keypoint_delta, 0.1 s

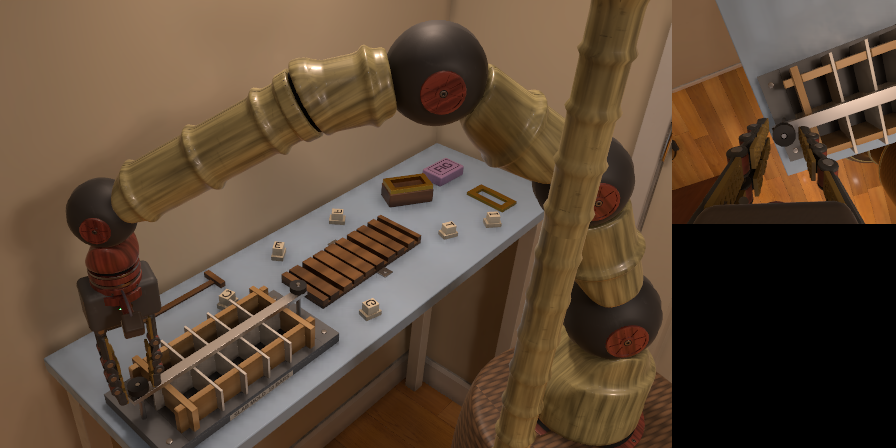R -264 732 687, 0 100 0, 87 0 49, 37. Camera 834, 1 56 83, 100 -2 0

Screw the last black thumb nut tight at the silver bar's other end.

R500500500520500479479500521
